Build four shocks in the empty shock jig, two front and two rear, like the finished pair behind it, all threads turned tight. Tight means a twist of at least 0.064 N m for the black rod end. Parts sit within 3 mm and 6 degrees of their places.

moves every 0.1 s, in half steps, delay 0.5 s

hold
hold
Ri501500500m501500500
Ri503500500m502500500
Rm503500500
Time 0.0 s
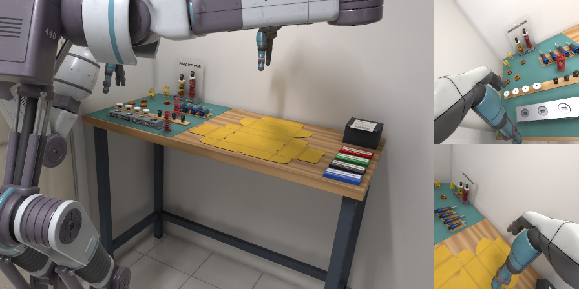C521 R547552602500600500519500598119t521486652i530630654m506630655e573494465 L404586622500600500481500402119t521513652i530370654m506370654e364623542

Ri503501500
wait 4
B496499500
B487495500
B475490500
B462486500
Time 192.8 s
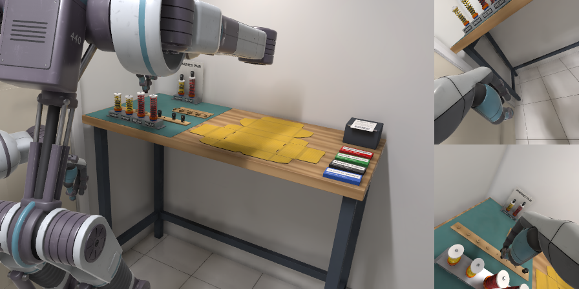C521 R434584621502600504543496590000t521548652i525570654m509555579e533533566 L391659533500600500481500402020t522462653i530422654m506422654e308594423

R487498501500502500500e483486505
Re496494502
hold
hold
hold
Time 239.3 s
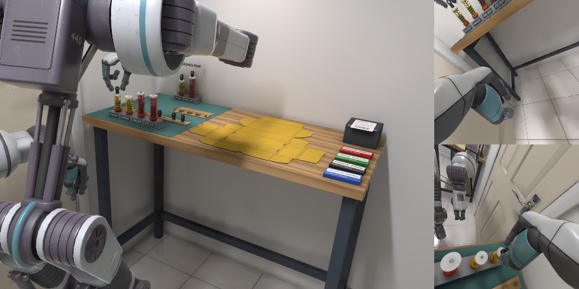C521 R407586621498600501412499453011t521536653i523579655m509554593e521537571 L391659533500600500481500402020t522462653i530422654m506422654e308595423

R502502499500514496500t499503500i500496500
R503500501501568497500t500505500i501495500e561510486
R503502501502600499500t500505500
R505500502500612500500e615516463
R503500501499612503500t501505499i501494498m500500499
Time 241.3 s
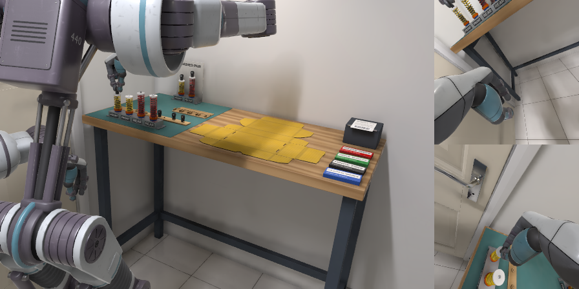C521 R408586621500600499428501570000t522545653i525569655m509554581e534512567 L391659533500600500481500402020t522462653i530422654m506422654e308595423

R500498500501606497500m500500501
R497498499503576497500t500502499i500498499
R499500498502540495500t500499500i500501500m500500499e453506517
R503496501501516497500t500499500
Rt500499500i500501500m500500499
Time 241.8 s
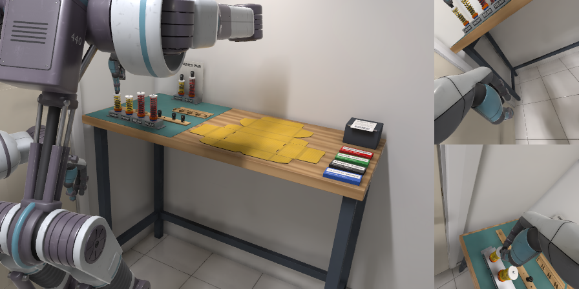C521 R409586621498600499499501600000t522544653i525569655m509556579e525517572 L391659533500600500481500402020t522462653i530422654m506422654e308595423

Rt501499500
Rt500497500i499503500
Rt500493500i499508500m500500502
Ri499508500m500497505
R500500500t500496500i499506500m500499509
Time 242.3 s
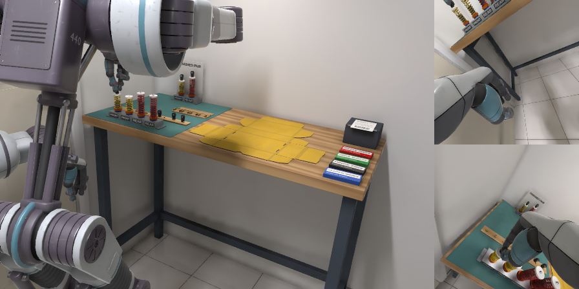C521 R409586621499600500545501589000t521543653i525571655m509556580e510520578 L391659533500600500481500402020t522462653i530422654m506422654e308595423

Rm500500505
R500500500500478500500m500500503
R498500501500438500500m500500503e557482481
R500500500500408500500m500500503
R502500499500398500500m500500503e591480463
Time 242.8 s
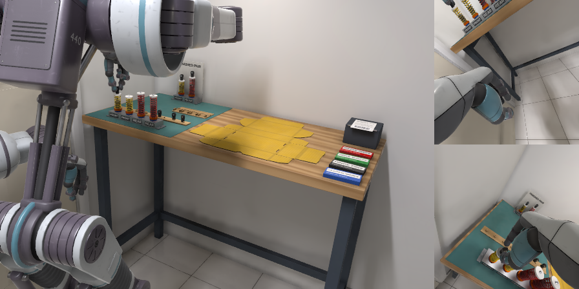C521 R409586621499600500545500589009t521537653i524578655m509554583e509519578 L391659533500600500481500402020t522462653i530422654m506422654e308595423

R502502499499400503500m500500503
R498498501499404503500e570482465
R498500501499410503500m500501503e548464474
R498498501499422503500
R500500500497432503500e518476491
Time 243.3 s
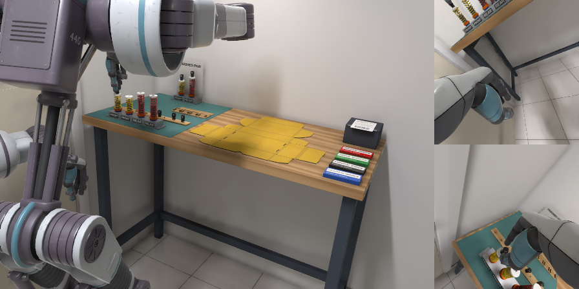C521 R408586621501600500499500600011t521536653i523580655m509554589e519517575 L391659533500600500481500402020t522462653i530422654m506422654e308595423

R500502500497436503500
R501498502500440504500
R500498500499440503500
R500500500498440501500e492556506
R496500500498438501500e484598504
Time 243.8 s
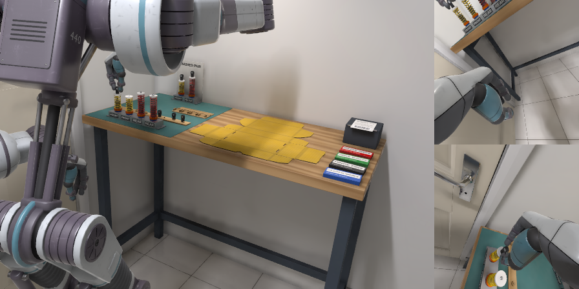C521 R408586621502600500428501569011t521536653i523580655m509555593e532509568 L391659533500600500481500402020t522462653i530422654m506422654e308594423

R497502499498430501500e467632505
R498500501498424501500e448620511
R500504500497414499500
R497500499499404498500i500499500
R496496500499398498500
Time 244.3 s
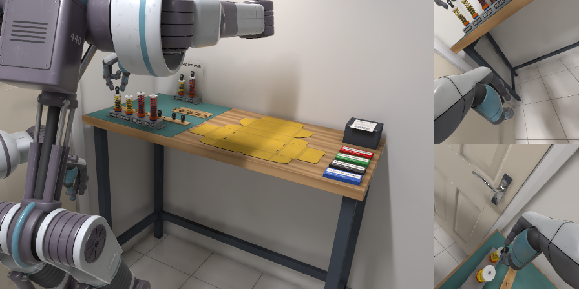C521 R407586621500600501402500521011t521536653i523580655m509555593e533513568 L391659533500600500481500402020t522462653i530422654m506422654e308595423

R497500497499396498500t501506499i501493498m500500498e391488541
R499500498498396496500t500502500i500498500m499500500
R499498498498398496500t500504500i500496500e394462533
R499500498498430496500i500499501m500500501
R500498500500470496500t500503500i501496500e466474512
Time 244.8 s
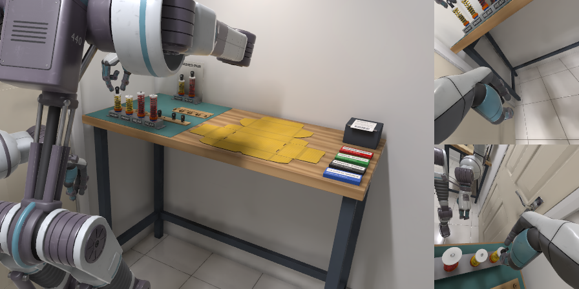C521 R407586621499600501415499447011t521536653i523579655m509555593e519536572 L391659533500600500481500402020t522462653i530422654m506422654e308595423

Rt500503500i501496500
R502498499501502497500t500503500i501496500
R500502500499530498500t500503500i500496500e526492496
R498502501500566500500t500503500i500496500
R501500502500588500500t500501500i500496500
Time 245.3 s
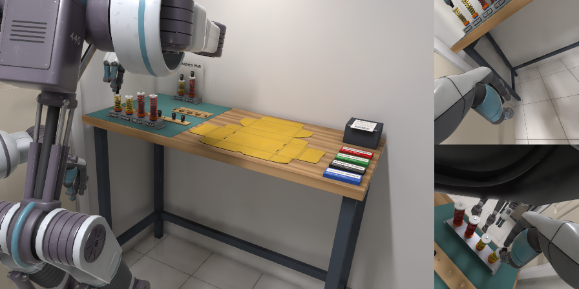C521 R407586621498600500477499403004t522540653i524575655m508555593e495532580 L391659533500600500481500402020t522462653i530422654m506422654e308595423

R504500500501594502500t501510497i501490496m500500498
R503500501501586502500t503522492i504479491m500499496
R501500502499576503500t506533486i506470485
R498500501500564504500m500500496e567500473
R500498500502554504500t507532487i505470485m500500496
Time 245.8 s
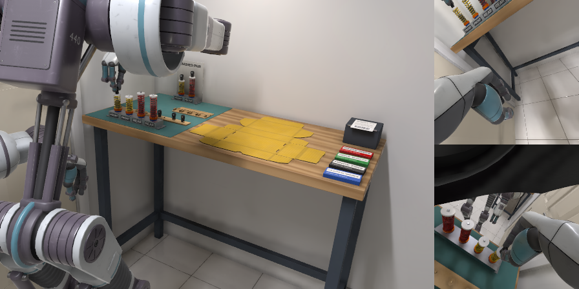C521 R407586621501600500450500413000t521543653i524570655m509555593e500530579 L391659533500600500481500402020t522462653i530422654m506422654e308595423

R502498499501534502500m500500496
R502498499501514502500t507527489i504474488
R500498500501504502500t504511497i502489496m500500501
Rt501500500i499500500m500500502
Rt500499500i499501500
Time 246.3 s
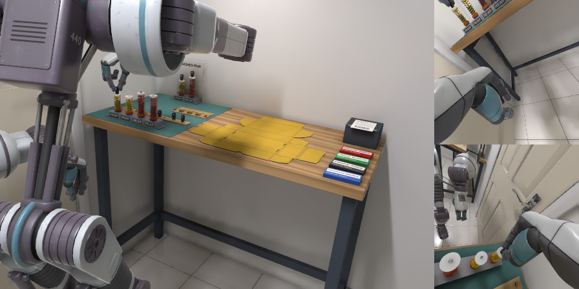C521 R407586621500600499406500465000t518545652i525567654m509554588e520533572 L391659533500600500481500402020t522462653i530422654m506422654e308595423

R500500500t500499500
Ri500500499
Rt501498499i499502499
Rt502494500i498508500m500500502
Rt504491500i498511500m500500504
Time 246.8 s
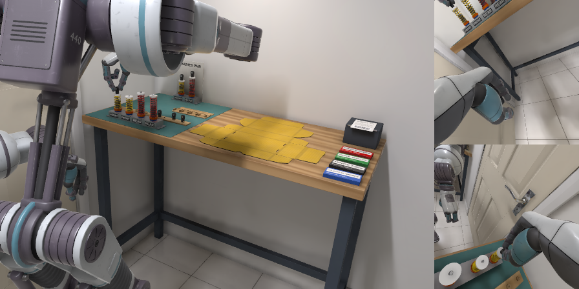C521 R407586621500600500403499475000t517544653i526569655m509554587e524532570 L391659533500600500481500402020t522462653i530422654m506422654e308594423

Rt504492501i498510501m500500503
Rt502498500i499504500m500500503
Rt501501500m500500502
Ri500499500
hold
hold
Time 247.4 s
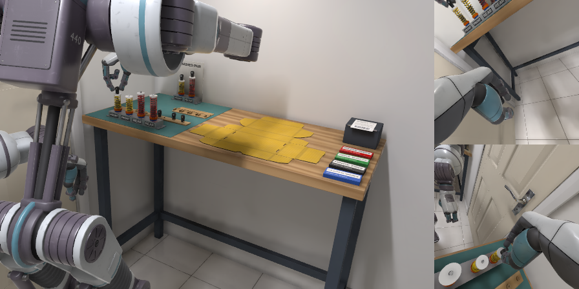C521 R407586621499600500403499475007t519538652i524576654m509554589e524532570 L391659533500600500481500402020t522462653i530422654m506422654e308594423

R500478500t500501501
R500454500500502500500t500500501i500499500
R500442500500512500500i500498500e513462499
R502450499500524500500t501506498i501492498m500500498
R513460499500534500500t500501500i500499500m500500501
R523476499500538500500t500501500i500502500
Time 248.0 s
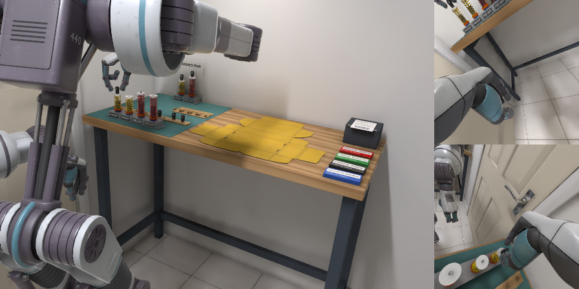C521 R407586621500600500403499475011t521536653i523580655m509554592e524532570 L391659533500600500481500402020t522462653i530422654m506422654e308594423

R528490499500540500500
R527500497500540500500e545478477
R529506497501538502500e546478475
R532510498501538502500
R536510498500540500500
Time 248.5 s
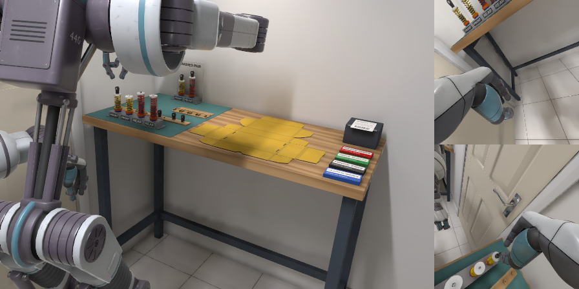C521 R409573621500600500400500494006t522538653i524576654m509554592e529524569 L391659533500600500481500402020t522462653i530422654m506422654e308594423

R540516497500540500500
R542514496500538500500
R542516496500538500500
R540514498502540499500e532492474
R540514498502540499500e529494475
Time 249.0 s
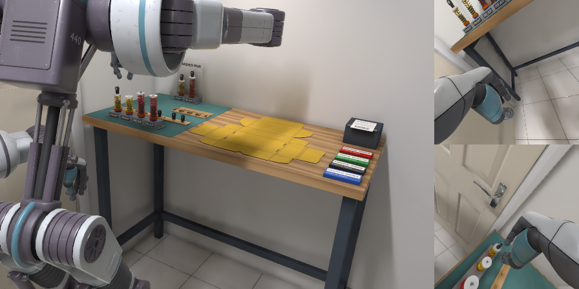C521 R417574620500600500405500530009t521537653i524579655m509554593e541519563 L391659533500600500481500402020t522462653i530422654m506422654e308595423

R540514497500538500500e529500475
R540516497500538500500
R540516497500540500500
R540514497500540500500
R540514497500540500500
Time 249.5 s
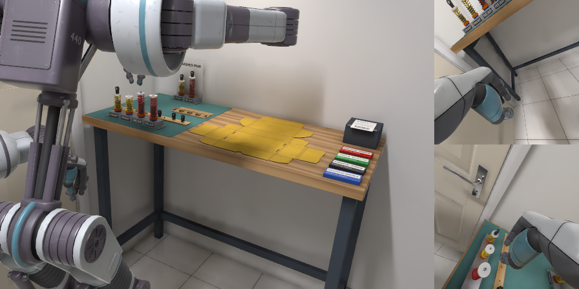C521 R427578620500600500421500562009t521537653i524579655m509554593e550517555 L391659533500600500481500402020t522462653i530422654m506422654e308594423

R540516497501540497500e513508488
R540516497501538497500e511506489
R540514497499538498500e509510490
R540514498500540500500e507512491
R540516497500540500500e506512493
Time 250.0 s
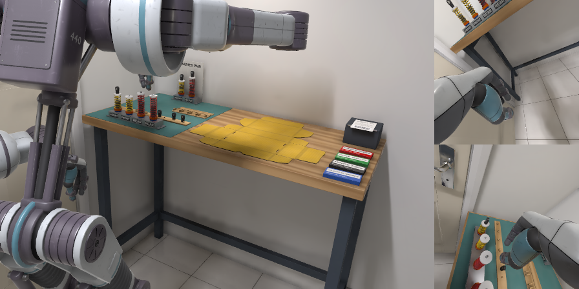C521 R438582619499600500448500586009t521537653i524579655m509554593e557519549 L391659533500600500481500402020t522462653i530422654m506422654e308594423

R540516497499538498500
R540516497499538498500
R540516497499540498500
R540514497501540497500
R538516497499538498500e498508501
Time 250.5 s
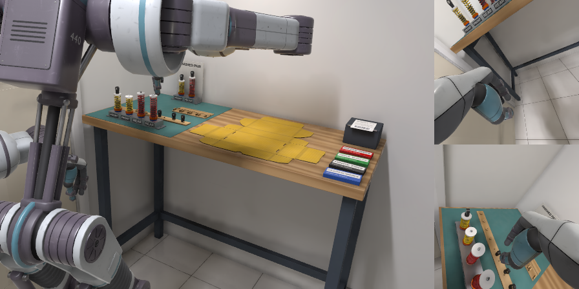C521 R449586618499600500483500598009t521537653i524579655m509554593e560522546 L391659533500600500481500402020t522462653i530422654m506422654e308594423

R538516497499538498500e496506502
R536514498499536498500e496508502
R532512498499532498500e495510504
R521510498499522498500e497506503
R513506499499512498500
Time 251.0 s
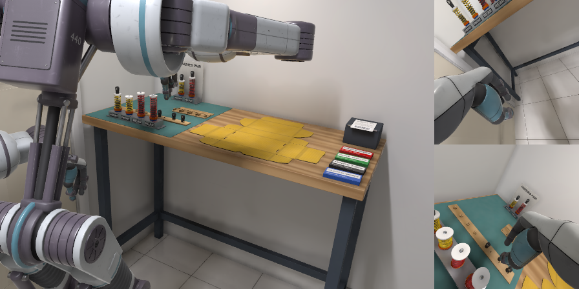C521 R460590617499600500518500598009t521537653i524579655m509554593e561527544 L391659533500600500481500402020t522462653i530422654m506422654e308595423

hold
hold
hold
hold
hold
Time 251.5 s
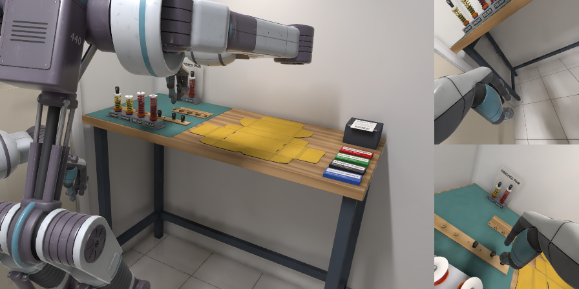C521 R468593616499600500544501590009t521537653i524579655m509554593e561529544 L391659533500600500481500402020t522462653i530422654m506422654e308595423

R493520505
R488540507
R486552508502498499500
R488548507
R493544505e492518506
R498536501e494512502
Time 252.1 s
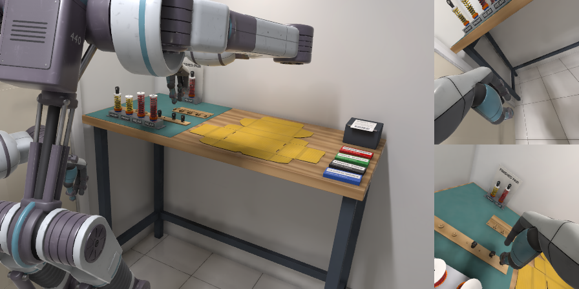C521 R468593616500600500545500589009t521537653i524579655m509554593e561529544 L391659533500600500481500402020t522462653i530422654m506422654e308594423

R500526500
R500518500
R500510500
R500504500
hold
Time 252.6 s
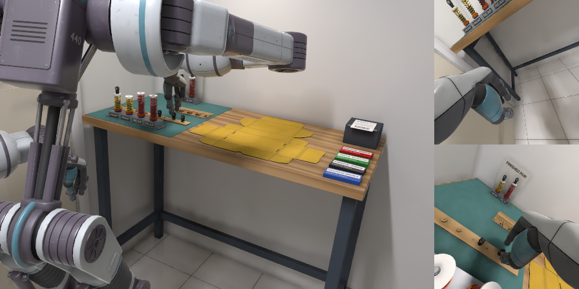C521 R465606618500600500544500590009t521538653i524579655m509554593e557535546 L391659533500600500481500402020t522462653i530422654m506422654e308595423

Rt500502500
Rt500505500i500496500
hold
Rt500505500
Rt500504500i500496500
Rt500504500i500496500
Rt500504500
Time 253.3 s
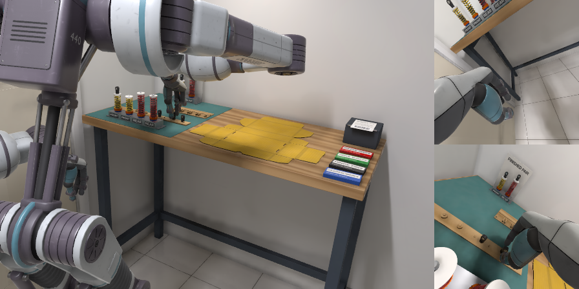C521 R465609618500600500544500590009t521538653i524579655m509554593e557537546 L391659533500600500481500402020t522462653i530422654m506422654e308595423

Rt500504500i501496500
Rt499500500i500498500
Rt500506498i501494498m500500498
Rt501513495i502488495m500499496
Rt502519493i503483493
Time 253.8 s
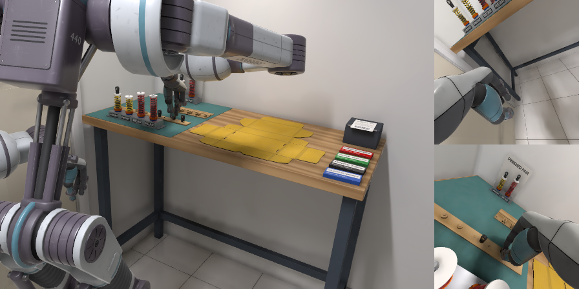C521 R465609618500600500544500590000t522545653i524573655m509554593e557537546 L391659533500600500481500402020t522462653i530422654m506422654e308595423

Rm500500496
Rm500500496
Rm500500496
Rt503516494m500500496
hold
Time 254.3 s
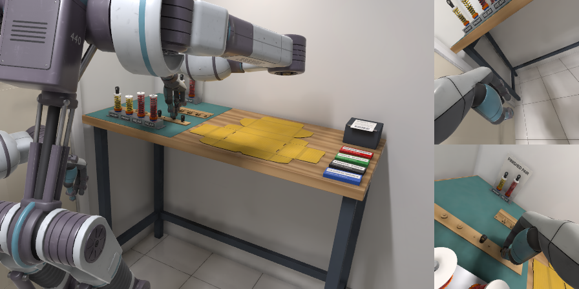C521 R465609618500600500544500590000t521547653i524571654m509554591e557537546 L391659533500600500481500402020t522462653i530422654m506422654e308595423

R500498500m500500496
R500490500
R500482500m500500496
R500470500
R500456500e503474503
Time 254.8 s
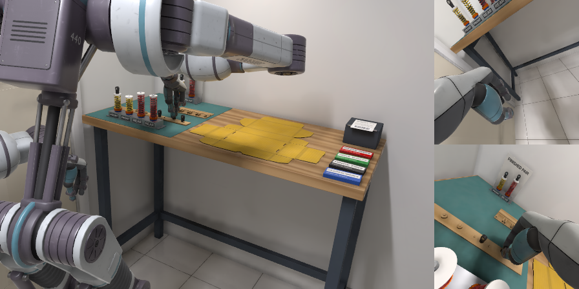C521 R465609618500600500544500590000t521548653i524571654m509553585e557537546 L391659533500600500481500402020t522462653i530422654m506422654e308595423

R500432500500502500500m500502499e502464506
R497414499502506499500e500458511
R491406499501508497500e492456518
R480408498501510497500e481456527
R450430495503510497500e457470544
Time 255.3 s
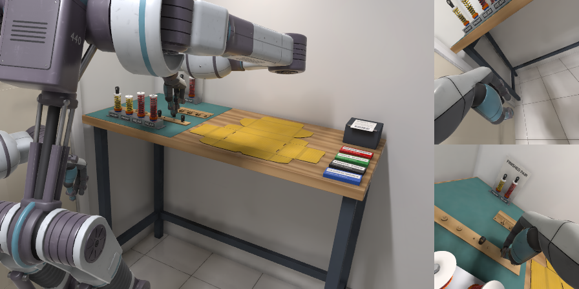C521 R465606618500600501544500590000t521548652i524571654m509554580e557536546 L391659533500600500481500402020t522462653i530422654m506422654e308595423

R421462492503508497500e434490560
R401486491501508497500e414496570
R397496493501508497500e409466572
R397500491504508498500e399428570
R400500489504508498500e392408564
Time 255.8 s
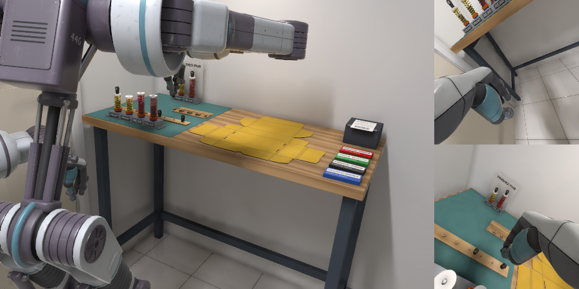C521 R463584618501600502549498587000t521548652i524571654m509556579e556525549 L391659533500600500481500402020t522462653i530422654m506422654e308595423

R409498490501506497500e394410552
R423500491501506497500e404424540
R446498494e430444525
R468500496500502500500e458466513
R488500498e483486505
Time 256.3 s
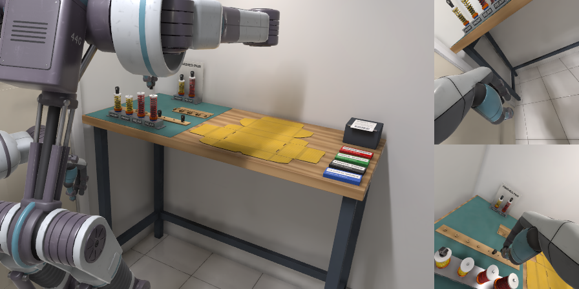C521 R440579616503600505556495583000t521548652i524571654m509556579e535517567 L391659533500600500481500402020t522462653i530422654m506422654e308595423

hold
hold
R500500500
hold
hold
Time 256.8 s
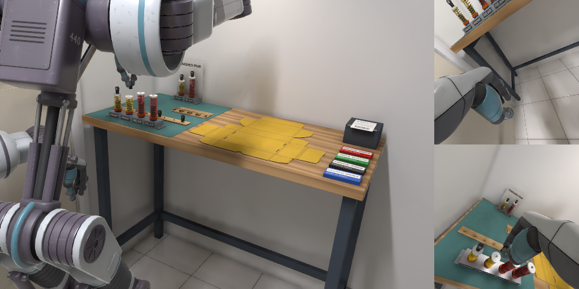C521 R422579614505600506559492580000t521548652i524571654m509556579e513499576 L391659533500600500481500402020t522462653i530422654m506422654e308595423

hold
R500512500499504503500
R499522498499506503500
R499526498497506503500
R497522499
R500518500499502503500
R500514500
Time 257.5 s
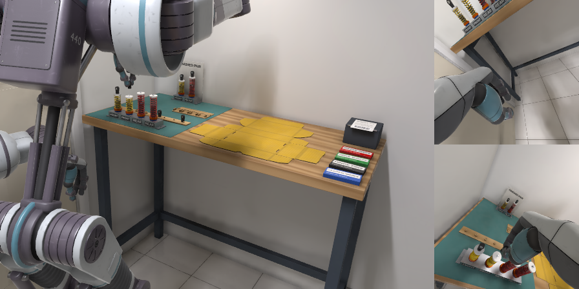C521 R421579614504600506559493580000t521548652i524571654m509556579e512499576 L391659533500600500481500402020t522462653i530422654m506422654e308595423

R500512500
R499510498500502500500e496500502
R499508498500512500500t504516494m500500499e484502504
R500508500500522500500
R498506501500528500500
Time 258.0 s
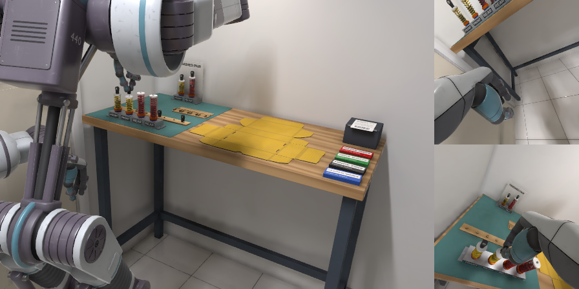C521 R421584613502600504563495578000t521548652i524571654m509556579e512504577 L391659533500600500481500402020t522462653i530422654m506422654e308595423

R498506501499528498500e470496510
R498506501499528498500e461476510
R500506500499528498500
R500506500500518500500e484498504
hold
